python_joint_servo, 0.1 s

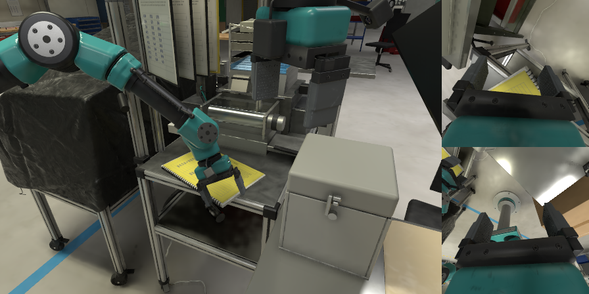R joints -2 25 78 -20 78 14, 631 -386 405, 0 0 -100, -14 -99 0, 94. L joints -22 67 74 10 29 -119, 722 -109 32, 13 -48 -87, -72 55 -41, 94. Camera 384 -603 517, 48 73 -48, 83 -56 -2
right.servo_j([-0.032, 0.433, 1.365, -0.357, 1.368, 0.246])
right.gripper.move(0.094)
left.servo_j([-0.383, 1.170, 1.289, 0.182, 0.509, -2.083])
left.gripper.move(0.094)

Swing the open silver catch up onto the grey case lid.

left.servo_j([-0.395, 1.110, 1.336, 0.252, 0.478, -2.073])
